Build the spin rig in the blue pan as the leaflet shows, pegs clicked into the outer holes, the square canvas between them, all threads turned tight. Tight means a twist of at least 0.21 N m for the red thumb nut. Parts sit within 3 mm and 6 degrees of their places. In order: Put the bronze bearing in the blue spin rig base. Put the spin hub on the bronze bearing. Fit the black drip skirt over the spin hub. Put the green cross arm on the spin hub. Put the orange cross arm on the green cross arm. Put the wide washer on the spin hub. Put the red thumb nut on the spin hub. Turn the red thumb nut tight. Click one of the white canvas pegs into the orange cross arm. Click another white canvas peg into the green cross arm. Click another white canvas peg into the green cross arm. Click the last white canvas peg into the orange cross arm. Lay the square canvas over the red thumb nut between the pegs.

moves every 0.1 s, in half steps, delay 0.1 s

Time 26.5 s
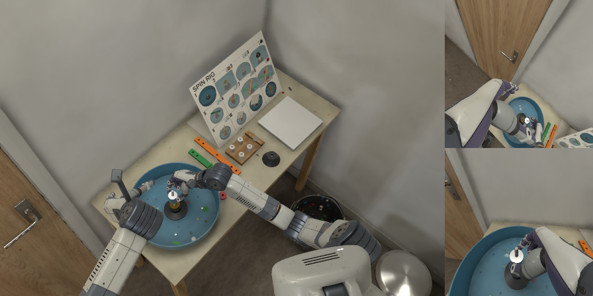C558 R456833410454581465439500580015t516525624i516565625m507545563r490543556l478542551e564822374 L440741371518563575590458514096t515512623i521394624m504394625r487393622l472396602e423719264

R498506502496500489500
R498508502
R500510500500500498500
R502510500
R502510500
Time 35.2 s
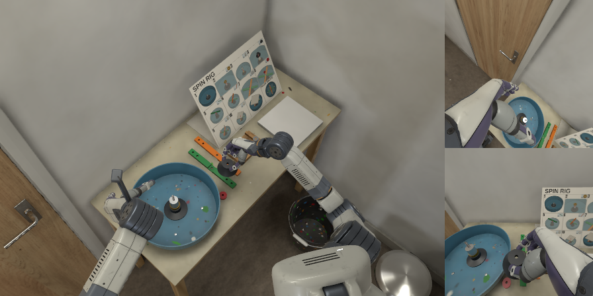C558 R502817433450581469447500585021t515521624i515569625m507545563r490542557l478541551e599816381 L440741371518563575590458514096t515512623i521394624m504394625r487393622l472396602e423719264

R405470445500494500500
R403476445500496500500
R403480447500496500500
R400486448500496500500
R400494450500494500500
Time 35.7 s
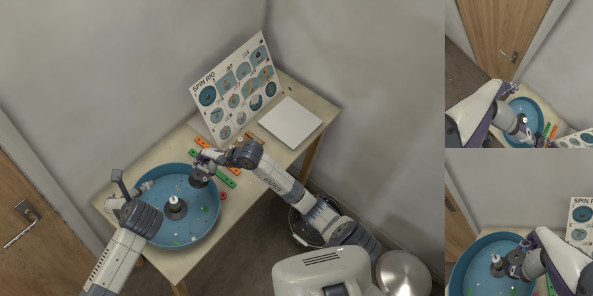C558 R477810418451581467443500582021t515521624i515569625m507545563r490543556l478542551e579818384 L440741371518563575590458514096t515512623i521394624m504394625r487393622l472396602e423719264

R406510454
R414526462500496502500
R441546479
R468560497500498500500
R492564507
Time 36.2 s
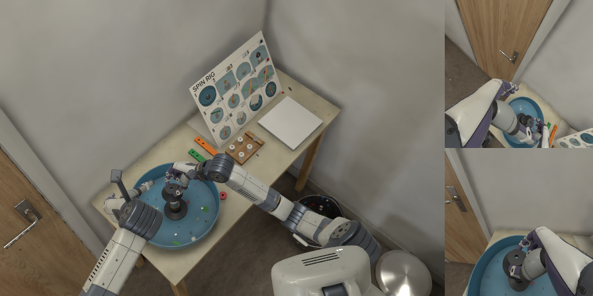C558 R456816409452580465440500580021t515521624i515569625m507545563r490543556l478542551e562818380 L439741371518563575590458514096t515512623i521394624m504394625r487393622l472396602e423719264

R504556509
R507540508
R504524503
R500510500
hold
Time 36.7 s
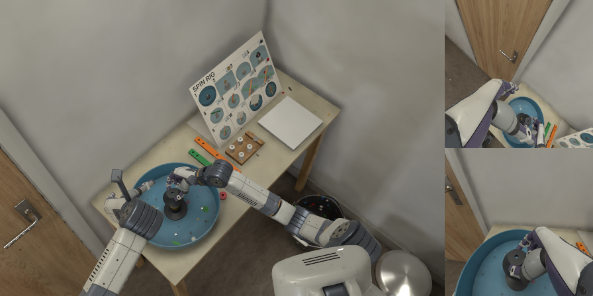C558 R456827410453581464440500580021t515521624i515569625m507545563r490543556l478542551e564820377 L440741371518563575590458514096t515512623i521394624m504394625r487393622l472396602e423719264

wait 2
R500500500502500500500
R500504502
R500508502502500500500
R500510500502500500500
R500512500
